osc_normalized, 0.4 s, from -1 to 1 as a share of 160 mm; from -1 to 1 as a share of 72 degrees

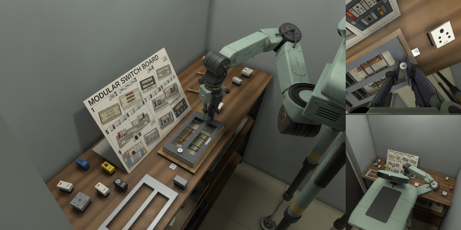R 532 47 867, 0 0 -100, -47 -88 0, 17. Base. Camera 235 741 1566, 41 -60 -69, -82 -57 1

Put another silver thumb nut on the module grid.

[0.001, -0.001, 0.005, -0.001, 0.000, -0.643, 0.82, 0.000, 0.000, 0.000]
